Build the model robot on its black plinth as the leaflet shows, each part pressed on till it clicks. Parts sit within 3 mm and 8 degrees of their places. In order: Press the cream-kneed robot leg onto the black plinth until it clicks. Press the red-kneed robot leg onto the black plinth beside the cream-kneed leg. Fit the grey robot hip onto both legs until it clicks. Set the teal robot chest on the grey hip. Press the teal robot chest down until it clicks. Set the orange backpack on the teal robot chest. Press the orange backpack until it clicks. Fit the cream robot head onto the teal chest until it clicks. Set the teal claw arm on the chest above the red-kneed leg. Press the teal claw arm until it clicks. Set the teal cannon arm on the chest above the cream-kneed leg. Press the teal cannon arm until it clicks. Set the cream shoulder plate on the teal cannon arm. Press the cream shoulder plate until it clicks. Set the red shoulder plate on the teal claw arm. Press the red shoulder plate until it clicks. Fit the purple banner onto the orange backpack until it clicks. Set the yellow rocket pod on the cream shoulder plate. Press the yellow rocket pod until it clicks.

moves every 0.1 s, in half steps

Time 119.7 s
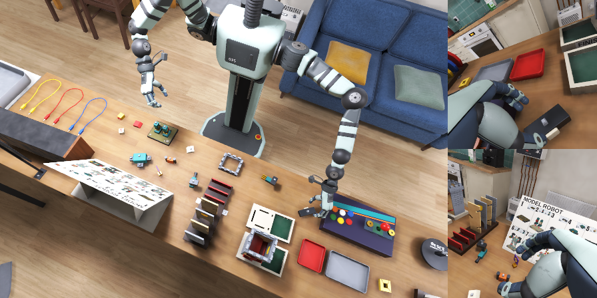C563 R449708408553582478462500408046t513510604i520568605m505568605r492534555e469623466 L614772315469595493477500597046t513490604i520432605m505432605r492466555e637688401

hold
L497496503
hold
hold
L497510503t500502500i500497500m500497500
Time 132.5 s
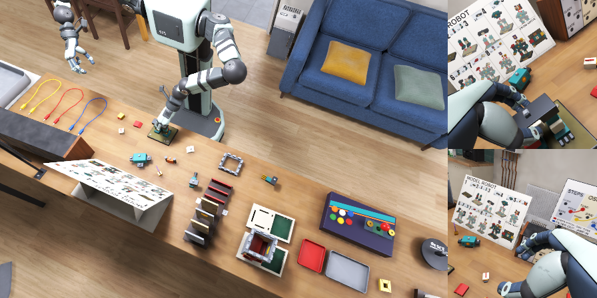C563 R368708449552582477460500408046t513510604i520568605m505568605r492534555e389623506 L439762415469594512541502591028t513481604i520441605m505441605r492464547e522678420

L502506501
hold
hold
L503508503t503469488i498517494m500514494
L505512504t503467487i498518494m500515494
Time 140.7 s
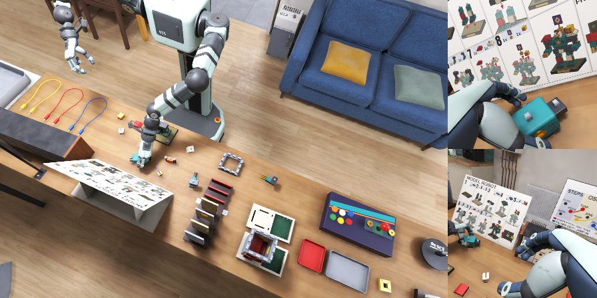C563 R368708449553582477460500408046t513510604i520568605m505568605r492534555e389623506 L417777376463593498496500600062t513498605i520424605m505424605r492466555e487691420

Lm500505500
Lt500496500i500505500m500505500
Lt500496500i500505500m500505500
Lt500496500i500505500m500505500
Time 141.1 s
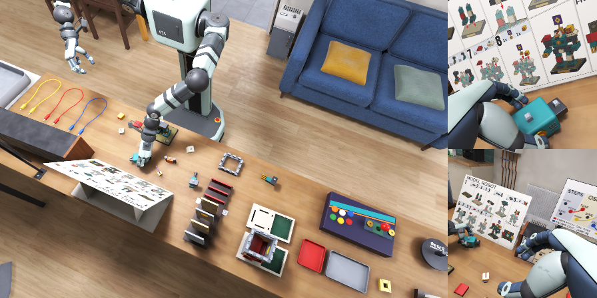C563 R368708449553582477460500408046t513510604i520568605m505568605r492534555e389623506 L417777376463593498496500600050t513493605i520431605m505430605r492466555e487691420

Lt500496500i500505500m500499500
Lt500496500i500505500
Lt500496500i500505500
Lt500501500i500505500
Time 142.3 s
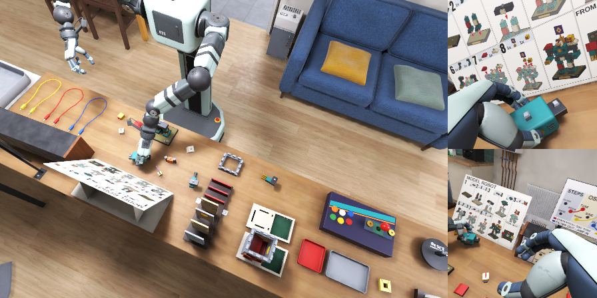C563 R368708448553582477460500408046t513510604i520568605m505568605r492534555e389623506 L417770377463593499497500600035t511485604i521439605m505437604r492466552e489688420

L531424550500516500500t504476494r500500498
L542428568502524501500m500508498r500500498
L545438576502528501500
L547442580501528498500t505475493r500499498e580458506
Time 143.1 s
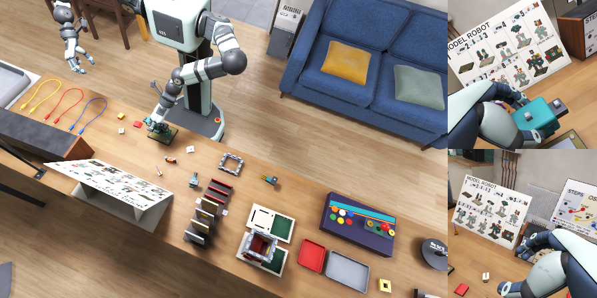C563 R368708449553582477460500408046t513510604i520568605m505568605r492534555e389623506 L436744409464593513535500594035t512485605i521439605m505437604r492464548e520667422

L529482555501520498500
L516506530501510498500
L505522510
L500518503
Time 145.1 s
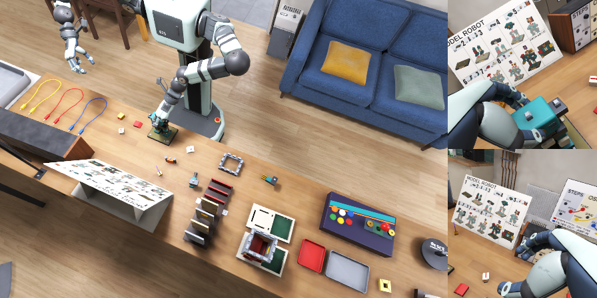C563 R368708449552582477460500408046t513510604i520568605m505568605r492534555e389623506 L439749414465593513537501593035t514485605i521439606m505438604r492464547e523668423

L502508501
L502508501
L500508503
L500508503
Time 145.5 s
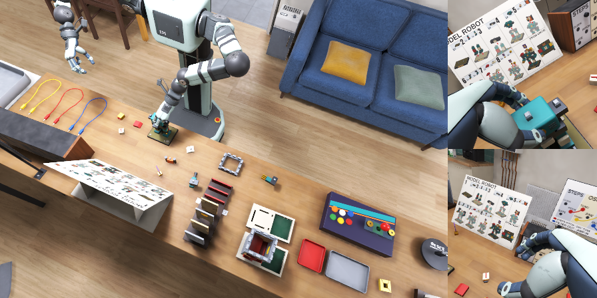C563 R368708449552582477460500408046t513510604i520568605m505568605r492534555e389623506 L439750414465593512536501593035t514486604i521439605m505438604r492464547e523670422

hold
hold
L500498503
hold
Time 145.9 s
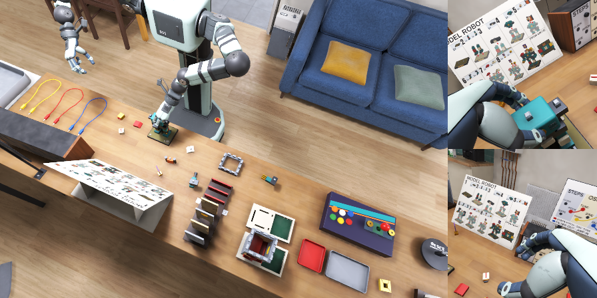C563 R368708449552582477460500408046t513510604i520568605m505568605r492534555e389623506 L439750414465593513537501593035t514486604i521439605m505438604r492464547e523670422

hold
L500500503
hold
hold
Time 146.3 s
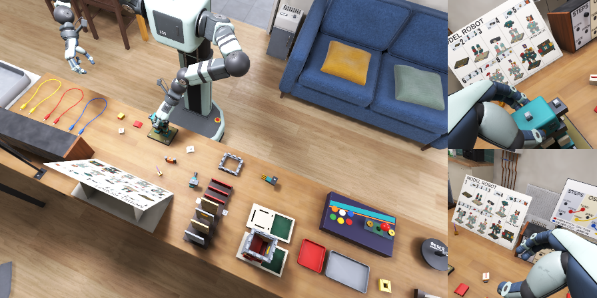C563 R368708449552582477460500408046t513510604i520568605m505568605r492534555e389623506 L439750414465593513537501593035t514486604i521439605m505438604r492464547e523669422

L500500503500502500500
L500500503500506500500
Lt503474493i497519494m500506499
hold
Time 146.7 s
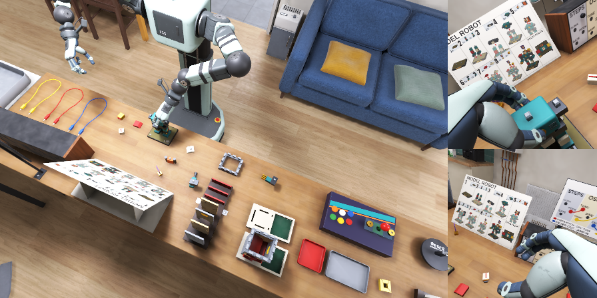C563 R368708449552582477460500408046t513510604i520568605m505568605r492534555e389623506 L439750414466593513539501592035t514486604i521439605m505438604r492464547e524670423

hold
Lt502480496i498515496m500504499
Lt501493499i499505499m500501499
Lt501500500i500499500m500499500
Lt500501500
Li500499500m500499500
Lt500501500m500499500
Lt500503500i500497500m500497500
Lt500506500i500492500m500493501r500501502
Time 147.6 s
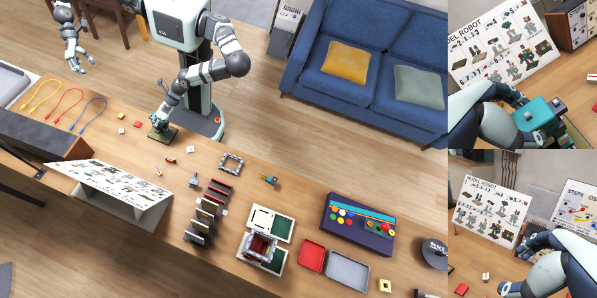C563 R368708449552582477460500408046t513510604i520568605m505568605r492534555e389623506 L439751414466593514539501592042t513490605i521435606m505435604r492464548e524670423

Lt500507500i500489500m500490501r500501504
Lt499508500i499489500m500488501r500502505
Lt499506500m500487500r500501505
Lm500490500r500501504
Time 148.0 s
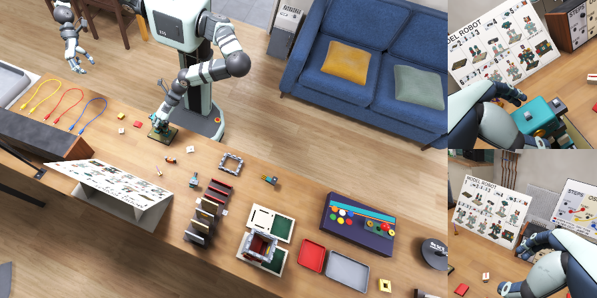C563 R368708449552582477460500408046t513510604i520568605m505568605r492534555e389623506 L439751414466593513539501592062t513497605i520424606m505422605r492466553e524670423

Lm500498500
Li500499500m500503500
Lm500504500
hold
hold
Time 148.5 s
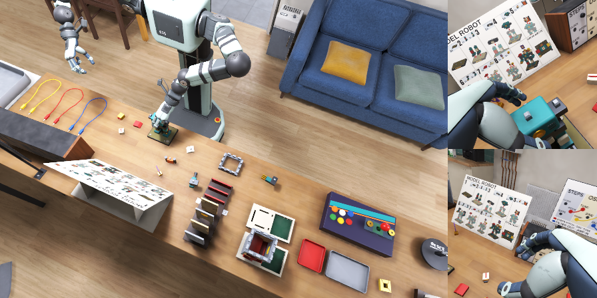C563 R368708449552582477460500408046t513510604i520568605m505568605r492534555e389623506 L439751414466593513539501592065t512499605i520422606m505422605r492467555e524670423

hold
L502496501
L502490501
L500484503
L500474503
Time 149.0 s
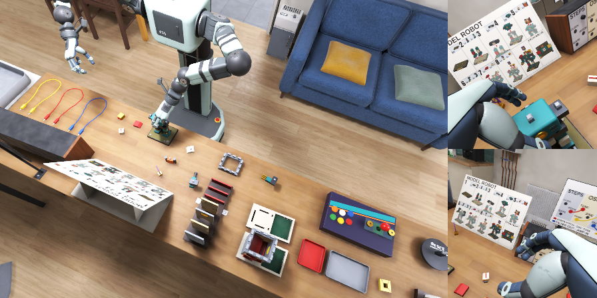C563 R368708449552582477460500408046t513510604i520568605m505568605r492534555e389623506 L439748414466593513539501592065t512499605i520422606m505422605r492467555e524669423

L499466502
L494468489498500493500
L489476480496500489500
L484486473496500486500
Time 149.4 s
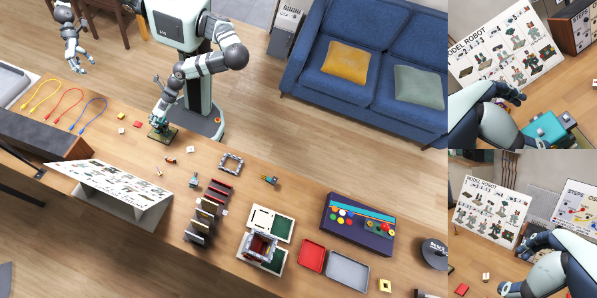C563 R368708449552582477460500408046t513510604i520568605m505568605r492534555e389623506 L437742411471595512539500592065t512499605i520422606m505422605r492467555e522663424

L484496470496500486500
L487502475496500489500
L492504485497500492500
L497502495
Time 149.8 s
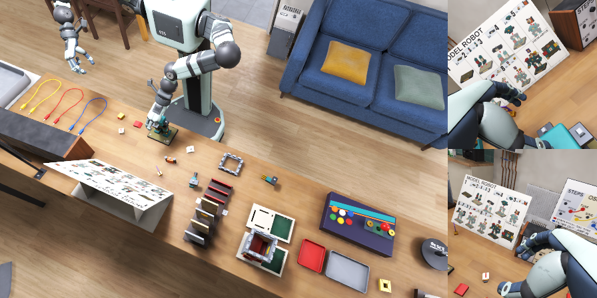C563 R368708449553582477460500408046t513510604i520568605m505568605r492534555e389623506 L435743406478597510539499592065t512499605i520422606m505422605r492467555e514660424

hold
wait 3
L502498501
L503498503499500502500
L503500503
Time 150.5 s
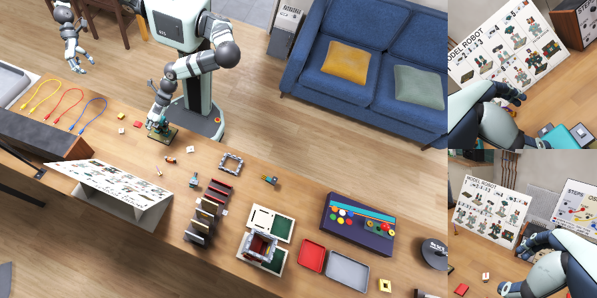C563 R368708449553582477460500408046t513510604i520568605m505568605r492534555e389623506 L435743406478597509539500592065t512499605i520422606m505422605r492467555e514660424

L503506503
L502508501
L502508501
L500510503
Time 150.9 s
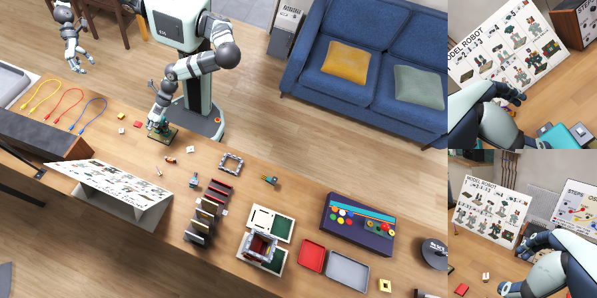C563 R368708449552582477460500408046t513510604i520568605m505568605r492534555e389623506 L435744406477597509539500592065t512500604i520422606m505422605r492467555e514661423

L502498501
hold
L500500503
hold
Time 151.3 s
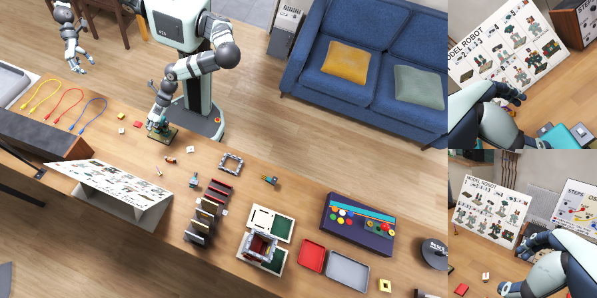C563 R368708448553582477460500408046t513510604i520568605m505568605r492534555e389623506 L435744405478597510539500592065t512499605i520422606m505422605r492467555e514661423

hold
Lt501500500
hold
L502502501
L502506501
L502510501
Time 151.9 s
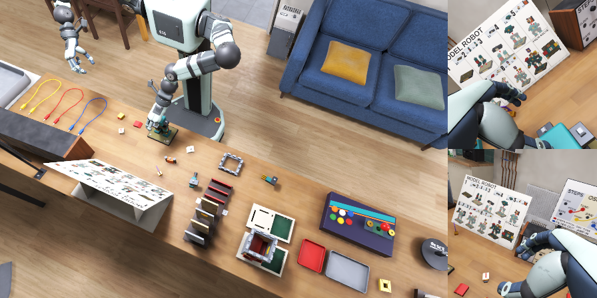C563 R368708449552582477460500408046t513510604i520568605m505568605r492534555e389623506 L435744406478597509539500592065t512499604i520422606m505422605r492467555e514661423

L502514504t501500500
L502516504
L502520504t501499500
L502524504
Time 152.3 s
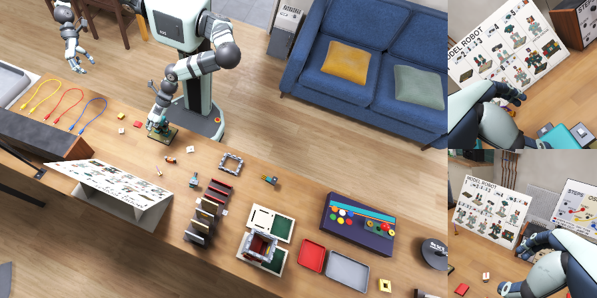C563 R368708449552582477460500408046t513510604i520568605m505568605r492534555e389623506 L435744405477597510539500592066t513501604i520422606m505422605r492467555e514661423

L503526505
L503528505t501497501
hold
Lt500496501
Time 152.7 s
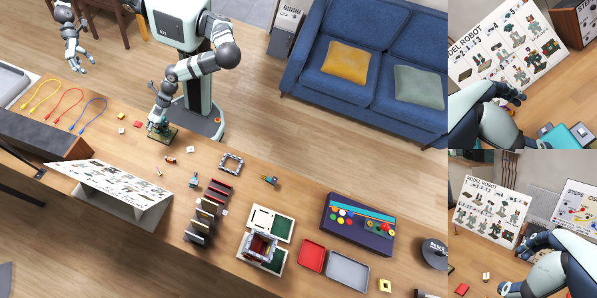C563 R368708449552582477460500408046t513510604i520568605m505568605r492534555e389623506 L435745405478597511539499592067t513501604i520422606m505422605r492467555e514662423

hold
L501524508t500495501
L502512510t500494501
L503498508t500494501
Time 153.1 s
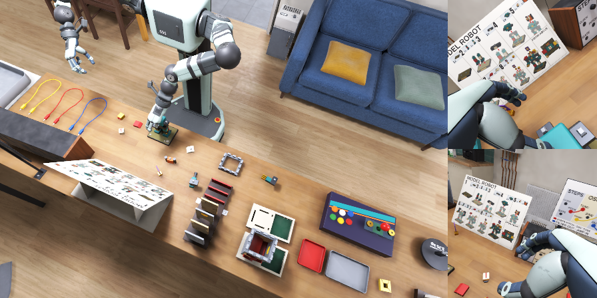C563 R368708449552582477460500408046t513510604i520568605m505568605r492534555e389623506 L435745405478597511539498592066t513501604i520422606m505422605r492467555e514661423

L500488506
L500478503
L500480503t500501500
Lt500503500
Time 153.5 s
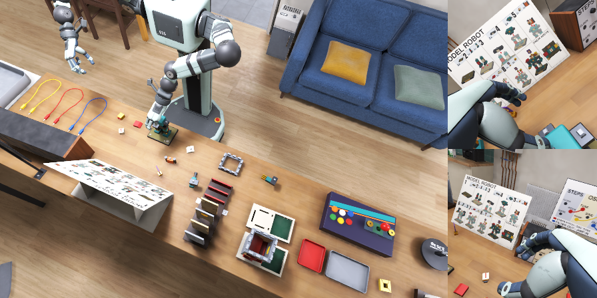C563 R368708449553582477460500408046t513510604i520568605m505568605r492534555e389623506 L435742406478597510539500592061t513496605i520422606m505422605r492467555e514659424

hold
hold
hold
hold
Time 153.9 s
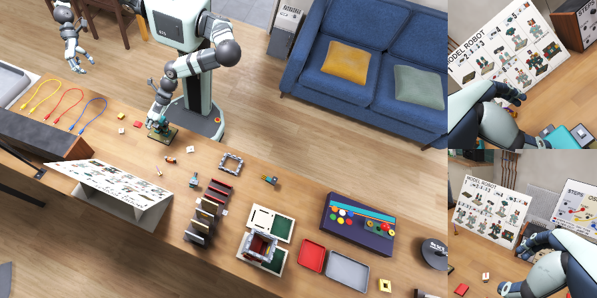C563 R368708449552582477460500408046t513510604i520568605m505568605r492534555e389623506 L435742406478597509539500592064t513499605i520422606m505422605r492467555e514659424

L505480504500504500500
L507462504500508500500
L513464506502518501500
L520478507503530500500
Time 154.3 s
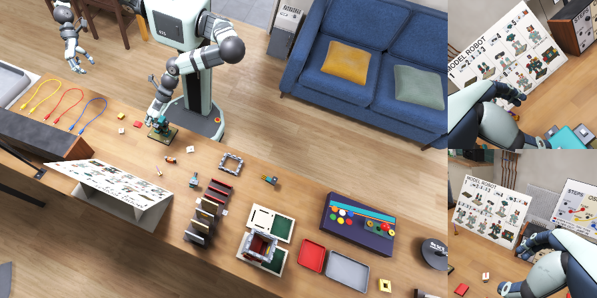C563 R368708449553582477460500408046t513510604i520568605m505568605r492534555e389623506 L436736406478597511546500589064t513499605i520422606m505422605r492467555e519657426

L526488507503536500500
L524490505503536500500
L523494507503536500500e543522505
L522496508503536500500
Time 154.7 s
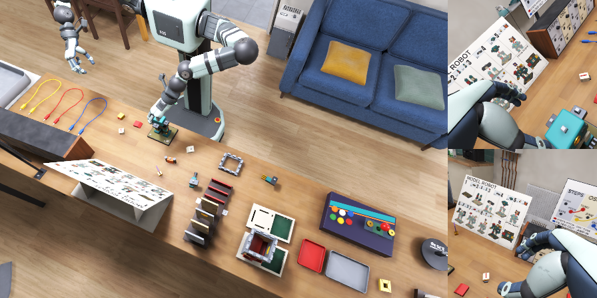C563 R368708449552582477460500408046t513510604i520568605m505568605r492534555e389623506 L441734407482597518565498576064t513499605i520422606m505422605r492467555e531660428

L522496508503536500500
L522496508501536498500
L525500508503536497500
L523500507503536497500
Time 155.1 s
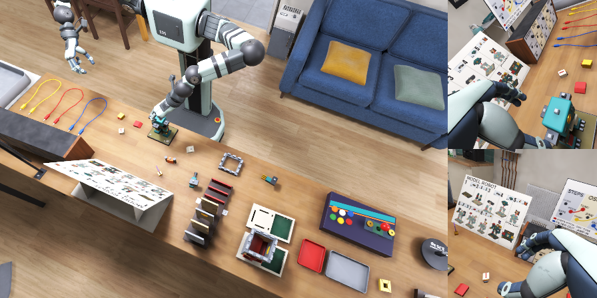C563 R368708449552582477460500408046t513510604i520568605m505568605r492534555e389623506 L447733409490597524585496552064t513499605i520422606m505422605r492467555e536662430

L522500508501536498500
L522498508501536498500
L522498508501536498500
L522498508501536498500
